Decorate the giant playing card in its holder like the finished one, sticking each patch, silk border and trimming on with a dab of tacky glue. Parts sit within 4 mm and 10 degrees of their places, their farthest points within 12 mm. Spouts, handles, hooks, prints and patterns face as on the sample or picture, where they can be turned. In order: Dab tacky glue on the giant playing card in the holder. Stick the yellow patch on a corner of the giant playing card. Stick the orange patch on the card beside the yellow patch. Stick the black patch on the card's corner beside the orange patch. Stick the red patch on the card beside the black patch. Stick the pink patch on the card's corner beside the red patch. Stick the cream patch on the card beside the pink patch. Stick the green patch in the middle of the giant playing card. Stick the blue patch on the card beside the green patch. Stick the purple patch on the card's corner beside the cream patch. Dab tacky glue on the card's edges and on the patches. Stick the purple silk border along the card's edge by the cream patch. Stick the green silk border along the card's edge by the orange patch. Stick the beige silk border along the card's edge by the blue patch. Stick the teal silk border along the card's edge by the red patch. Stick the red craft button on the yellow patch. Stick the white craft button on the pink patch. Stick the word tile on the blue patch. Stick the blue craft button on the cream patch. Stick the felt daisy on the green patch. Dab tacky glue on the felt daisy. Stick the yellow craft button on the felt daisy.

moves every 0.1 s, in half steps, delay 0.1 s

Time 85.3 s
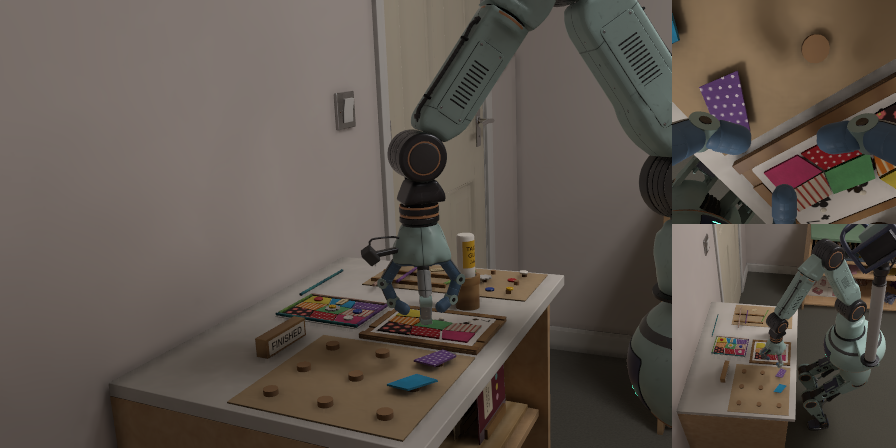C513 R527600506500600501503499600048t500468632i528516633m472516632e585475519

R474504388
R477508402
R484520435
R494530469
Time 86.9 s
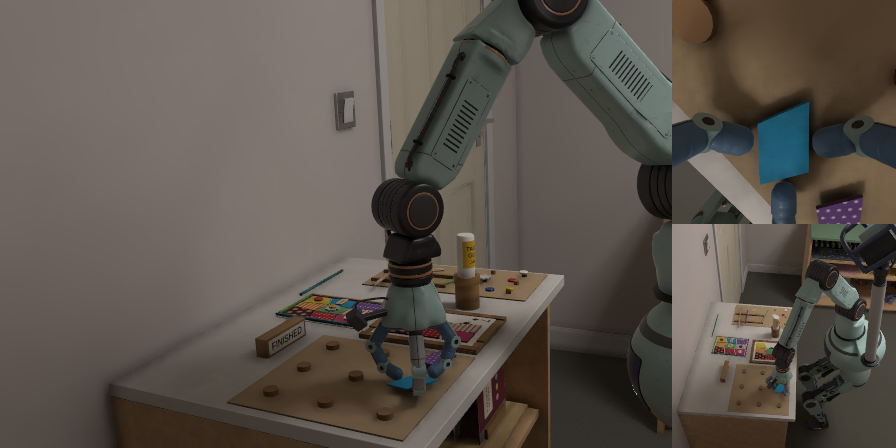C513 R522613482500600500501500600045t500469632i526515632m474515633e573484508

Rt500503500i496498500m504497500
Rm504498500
Rm504498500
Rt500505500i496498500m505498500
Ri496498500m504498500
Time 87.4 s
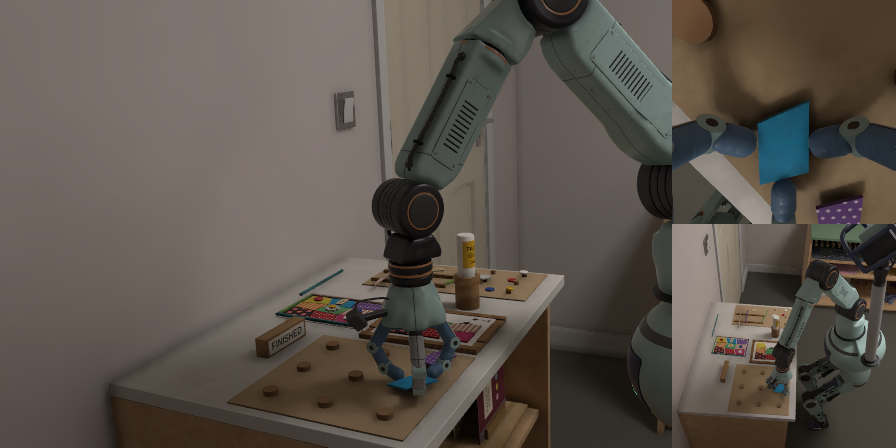C513 R522613482500600500501500600037t500472632i523513632m477513633e573484508

Rt500504500i496498500m504497500
Rt500500499i499499499m501499499
Rt500500499i498498498m502499498
hold
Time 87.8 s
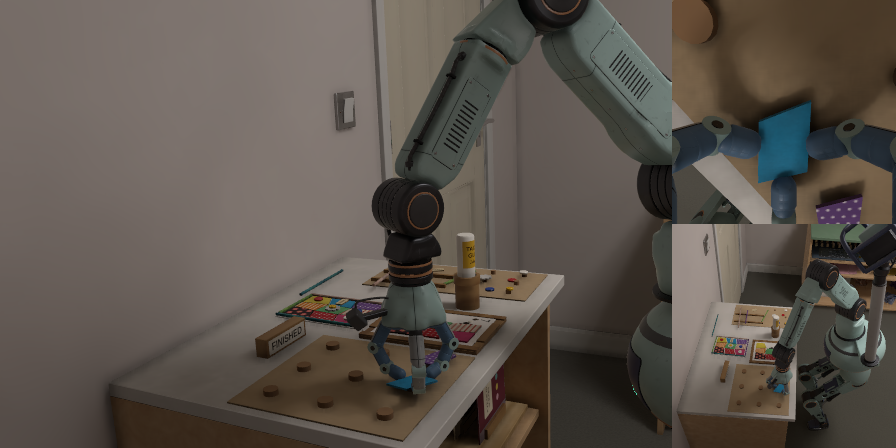C513 R522613482500600500501500600033t500474632i521513633m480512633e573484508

Rt500502500i497498499m503499499
Rt500503499
hold
hold
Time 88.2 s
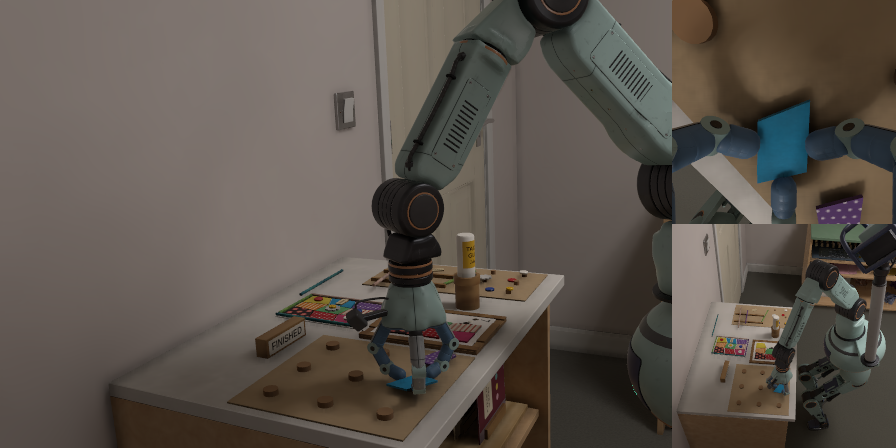C513 R522613482500600500501500600033t500474633i521512632m480511632e573484508

R500484500
R501466504500502500500
R508446519500510500500
R513434540500520500500
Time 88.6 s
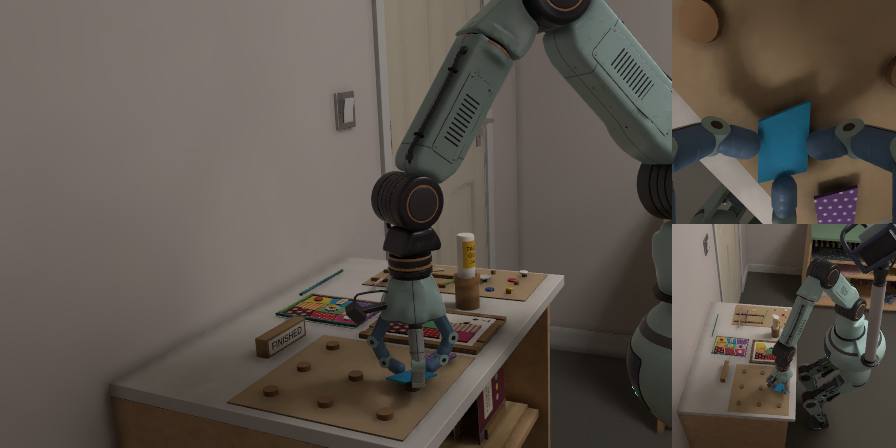C513 R522608482500600500503500600032t500474632i521512633m480512633e577481510

R521454569500532500500
R528482594500544500500
R531498605500548498500
R533500605502550498500
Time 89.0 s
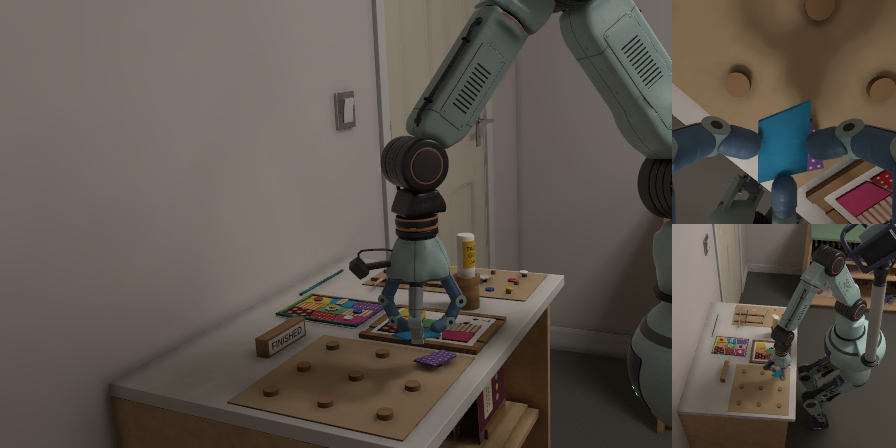C513 R527600499499600499529501596032t500474632i521512633m480512633e586474519

R532500607502550498500
R532500607502550500500
R532502607502550500500
R533504605502550498500
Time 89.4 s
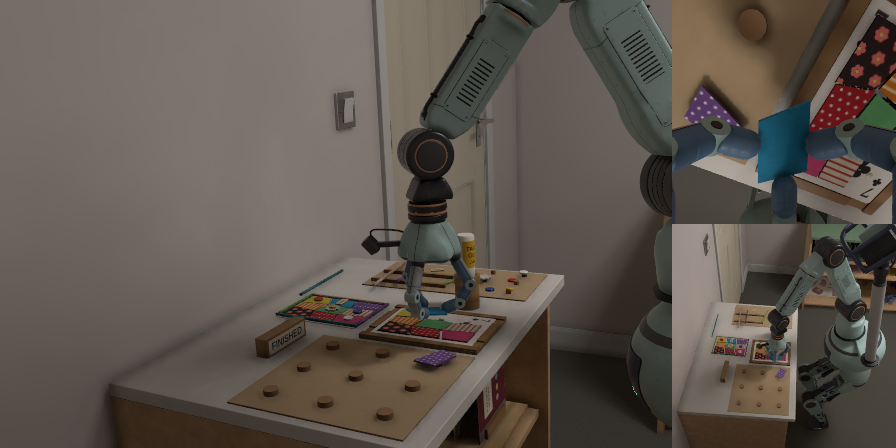C513 R534600522499600500562501578032t500474632i521512633m480512633e592471526

R529514601502548498500i497497498m502498499
R526526592502544500500
R518544563502528500500
R510554532502514500500
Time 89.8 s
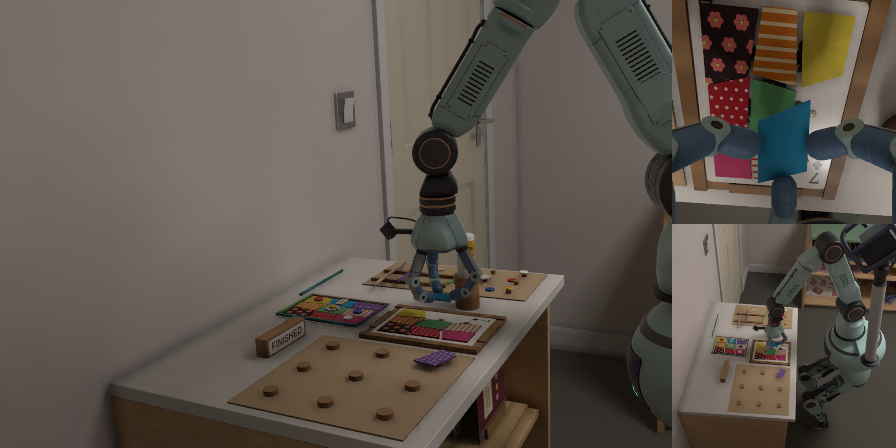C513 R540604542499600500585501553032t500474632i521512633m480511633e591473532

R503548508
R500530500
R500514500
R500504500
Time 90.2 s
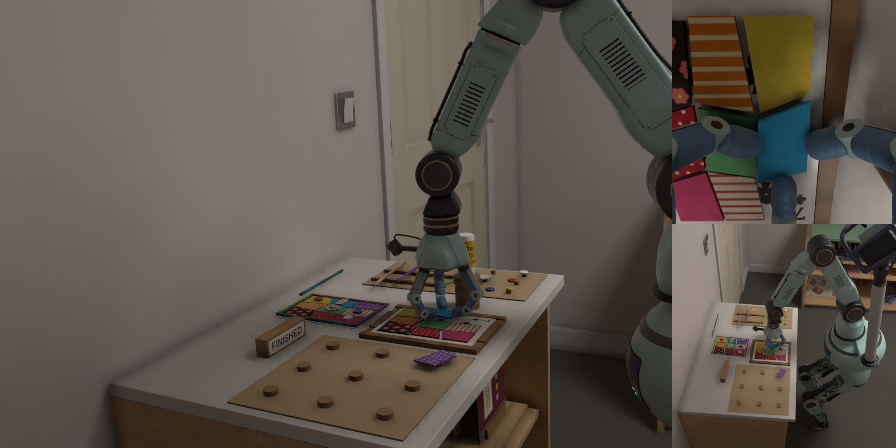C513 R540613545499600500586500550032t500474632i521512633m480511633e585476534

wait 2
Rt500501499i499498499m501499499
Rt500501500i499500500m501500500
Rt500498500i502501500m498501500
Rt500496500i504502500m496502500
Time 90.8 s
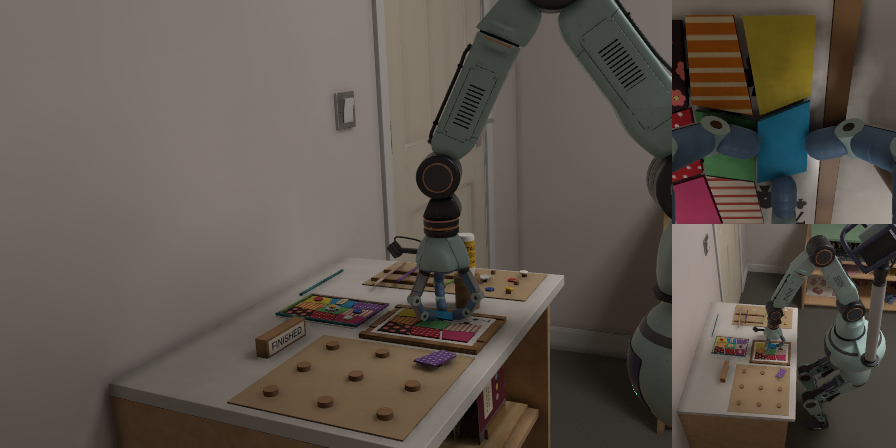C513 R540613545499600501586500551033t500474632i521512633m480512633e586476534

Rt500494501i506503500m493504500
Rt500496500i504502500m495503500
Rt500499500
hold
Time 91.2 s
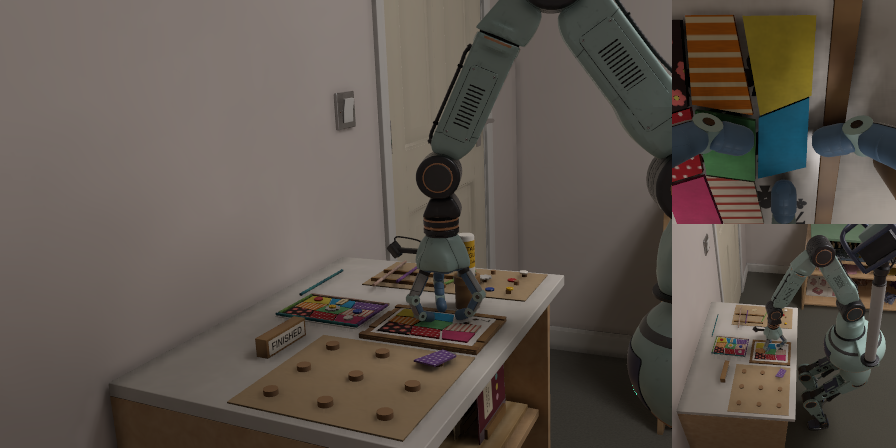C513 R540613545499600501586500551044t500469633i526515633m474515633e586476534

hold
hold
R500486500
R500468498500498500500
R499448490500486500500
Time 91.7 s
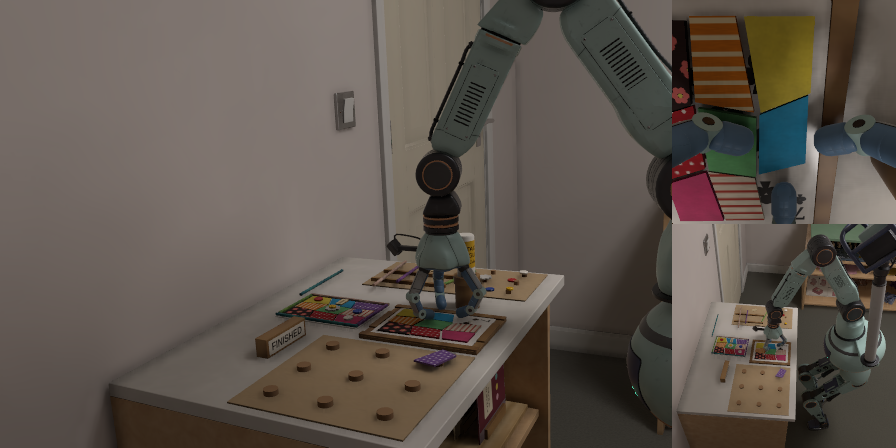C513 R540610545499600501586500551044t500470633i526515633m474515633e588474533

R495436479500472500500
R491454464500450498500
R488480452500430498500
R485496444498422500500
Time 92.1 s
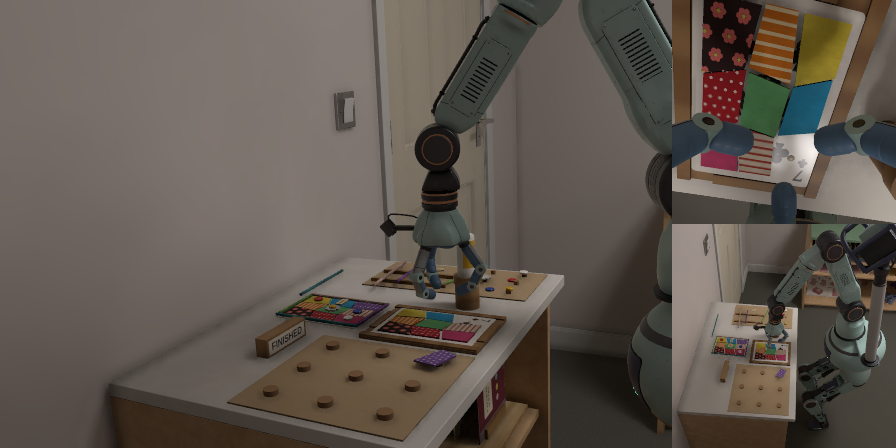C513 R539601539500600501569500573044t500470633i526515633m474515633e594471530

R485500442498422500500
R487500444500422500500
R487500444500420500500
R487502444498420500500
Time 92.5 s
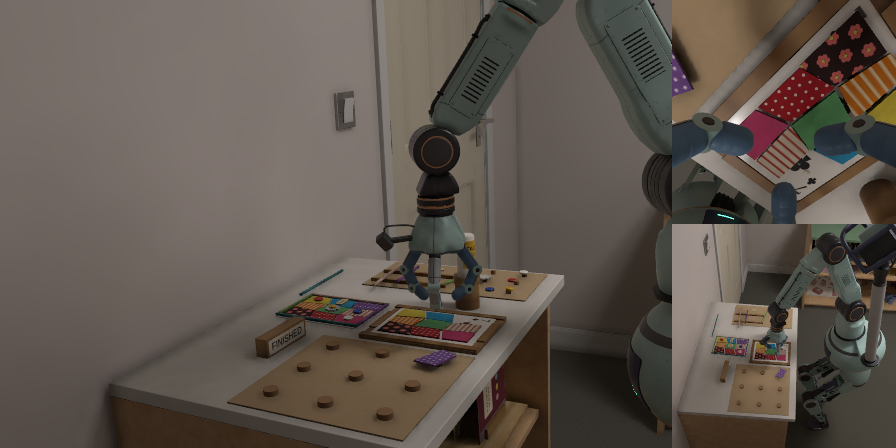C513 R536600525499600501509499600044t500470633i526515633m474515633e593471526

R487502444498420500500
R485500444498422500500
R485500444500420500500
R487500444500420500500
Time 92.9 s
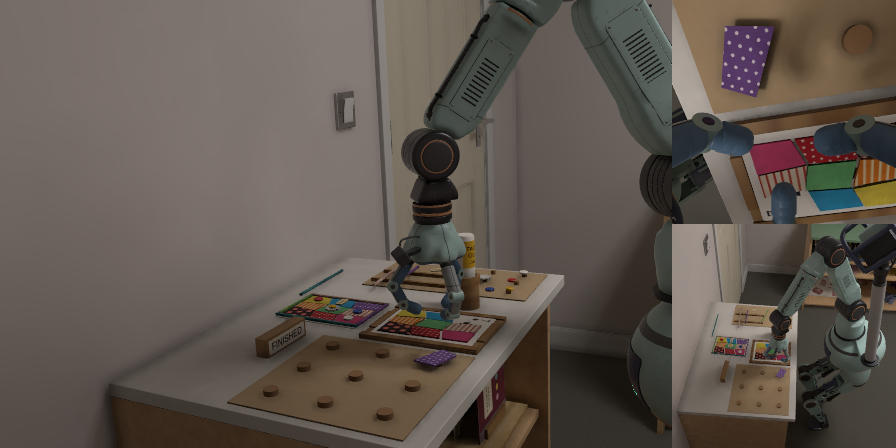C513 R533601513500600501451499587044t500470633i526515633m474515633e590472522

R487500444498422500500
R489502446498426500500
R490508454498436500500
R492522469500456500500
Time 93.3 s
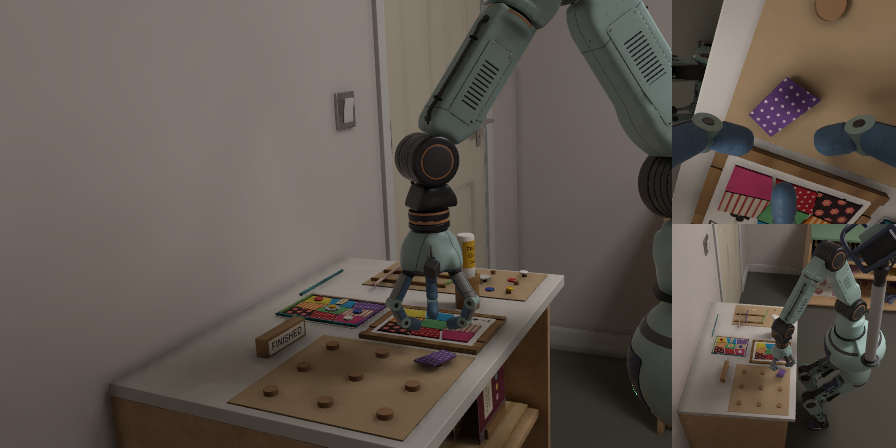C513 R530601501500600500412500548044t500470633i526515633m474515633e587474518

R496530485500478502500
R499522496
R500508500498498500500
hold
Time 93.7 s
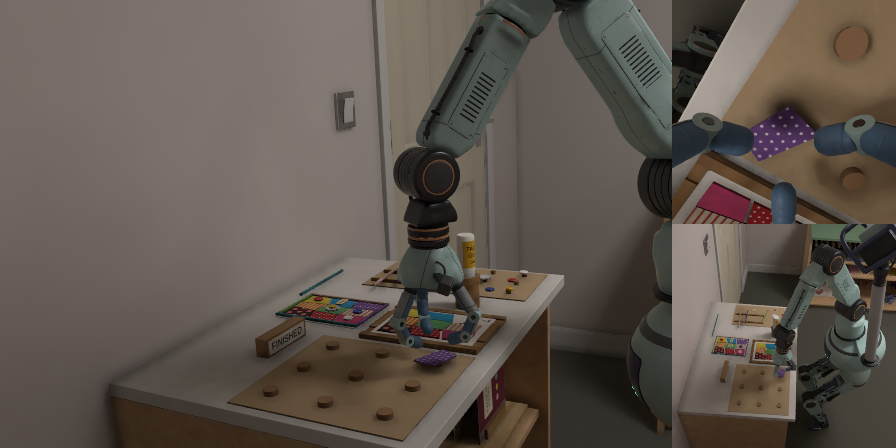C513 R530606499499600500408499539044t500470633i526515633m474515633e583476517

hold
R498518500
R498534500
R498536500
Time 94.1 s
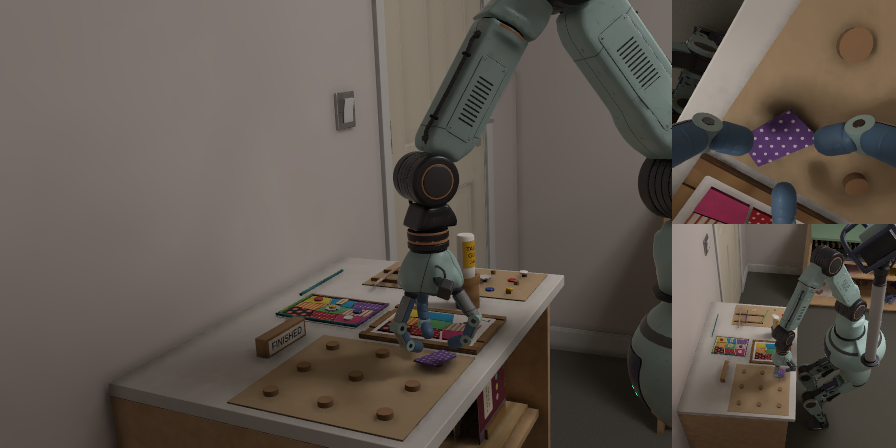C513 R530609499500600500408500539044t500470633i526515633m474515633e581478517

R500530500
R502516500
R502506500
hold
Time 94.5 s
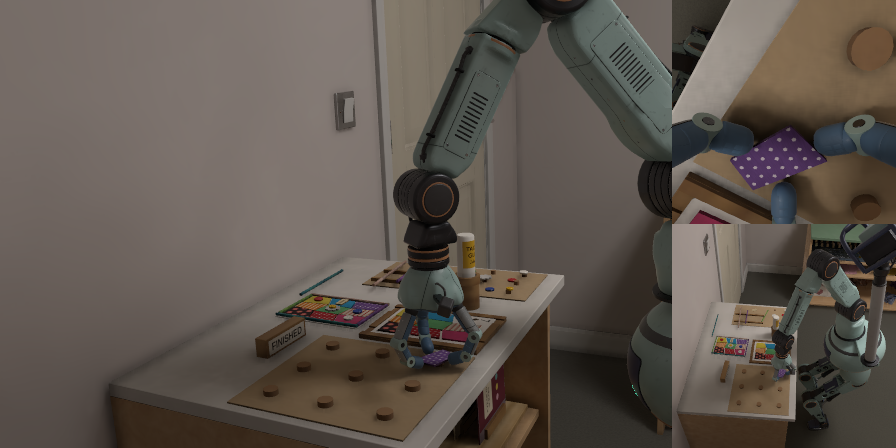C513 R530613499500600500408500539044t500470633i526515633m474515633e578479516

hold
Rt500503500i496497500m505497500
hold
Rt500504500i496497500
Rt500505500i495498500m505497500
Ri495498500m505497500
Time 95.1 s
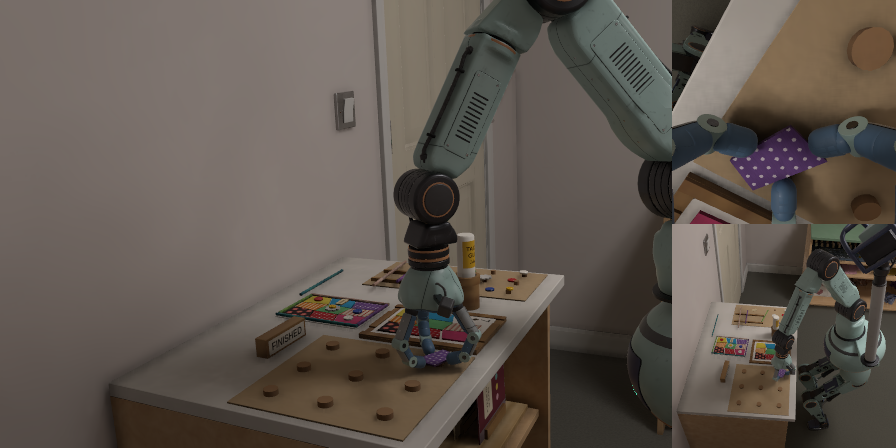C513 R530613499500600500408500539036t500473633i522512633m478513633e578479516

Rt500500499i499500499m501499499
Rt500501499i497498498m503498498
hold
hold
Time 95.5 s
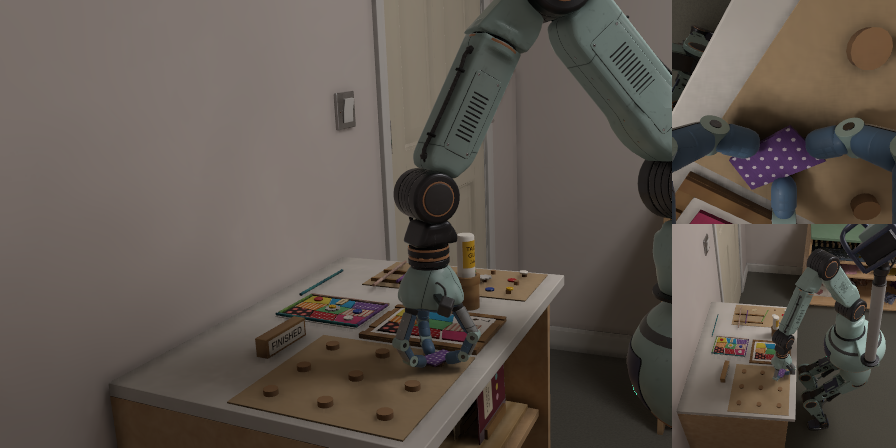C513 R530613499500600500408500539034t500473633i521512633m479512633e578479516

Ri498499499
hold
hold
R500486500
R502466502
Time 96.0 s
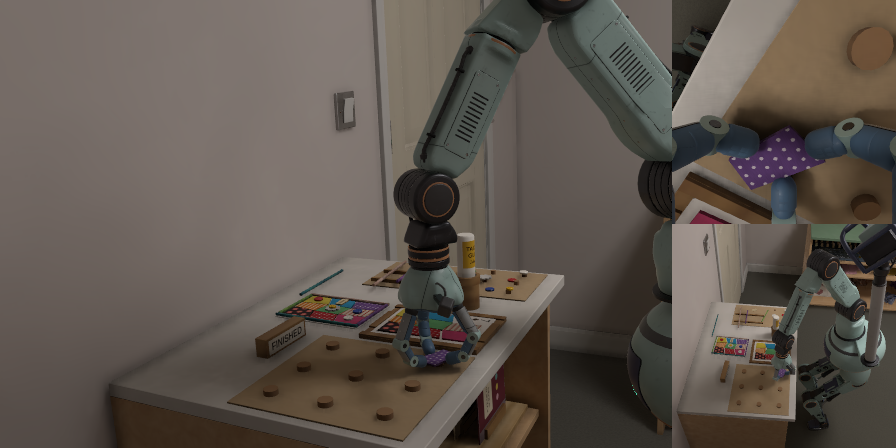C513 R530612499500600500408500539034t500473633i521512633m479512633e579479516

R508444515500510500500
R516434530500524500500
R527452556500544500500
R535480575500558500500
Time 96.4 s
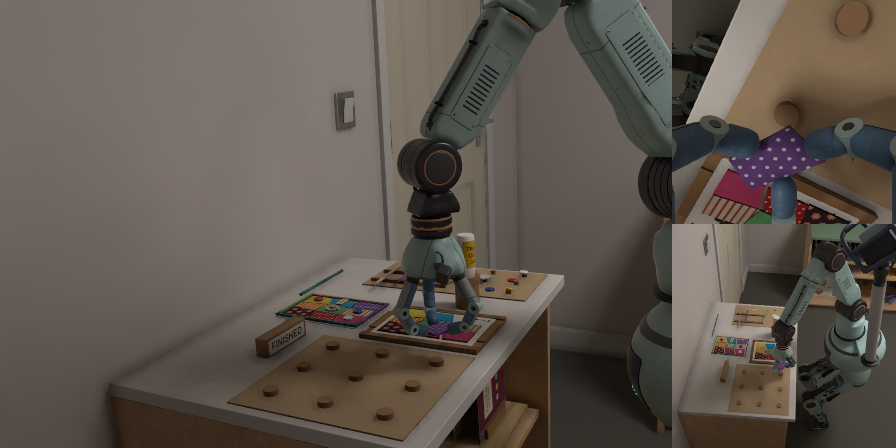C513 R533601506499600500416499555034t500473633i521512633m479512633e590472521

R538498582500564498500
R540502582502564498500
R541502584502566498500
R539504584502564500500
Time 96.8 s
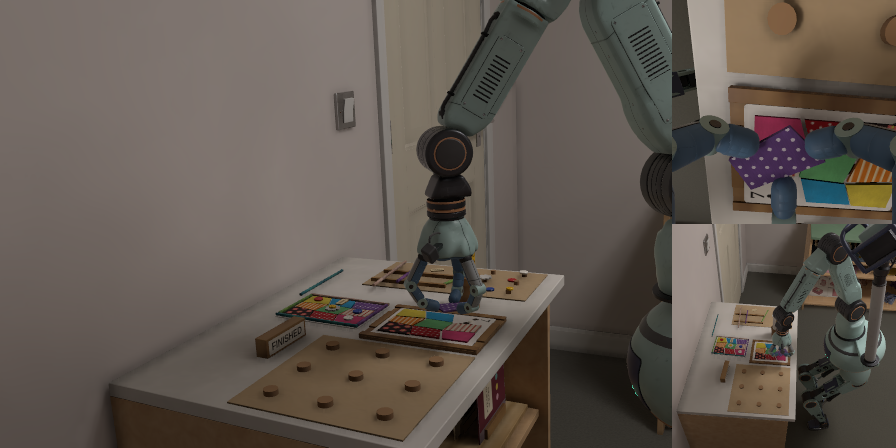C513 R542600524500600500452500588034t500473633i521512633m479512633e596469526

R538514582502562500500
R533526571500556500500
R522542547500536498500
R511554524502516498500
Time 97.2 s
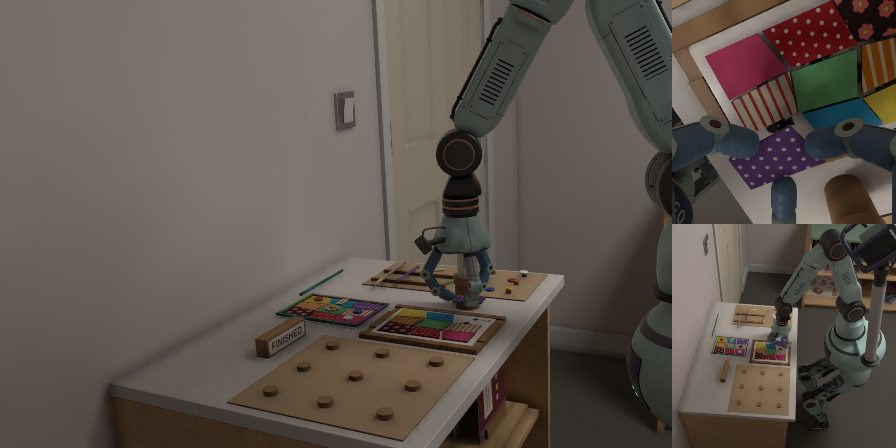C513 R549606539500600499489501599034t500473633i521512633m479512633e596470530

R503546506502506500500
R500528500
R500512500
hold
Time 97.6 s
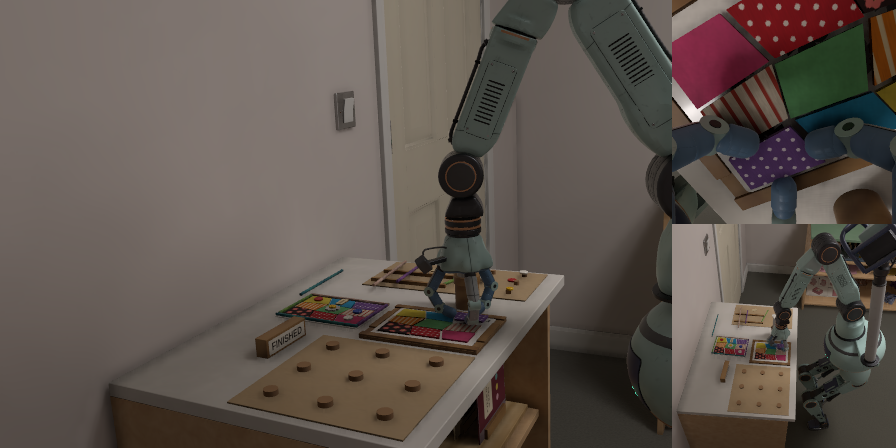C513 R549613540500600500492500600034t500473633i521512633m479512633e590473532

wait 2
Rt500501499i499499499m501499499
Rt500501500i499500500m501500500
Rt500498500i502501500m498501500
Rt500495500i504502500m496502500
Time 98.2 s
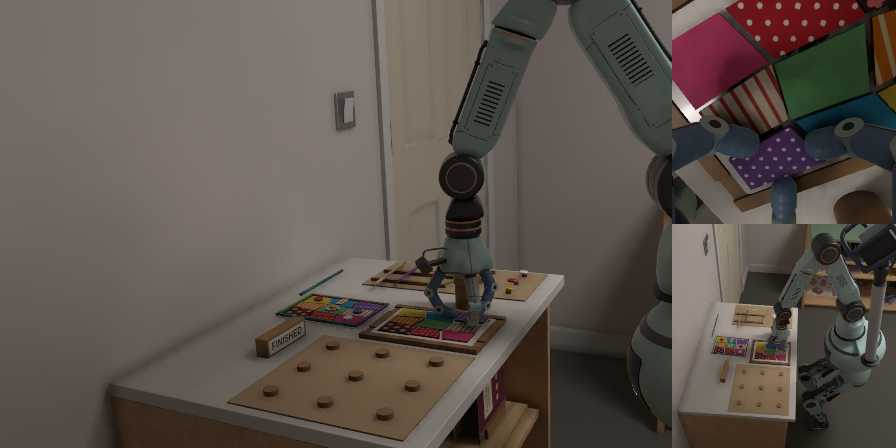C513 R549613540500600500492500600034t500473633i521512633m479512633e590473532

Rt500493501i506504500m493504500
Rt500497500m495503500
hold
hold
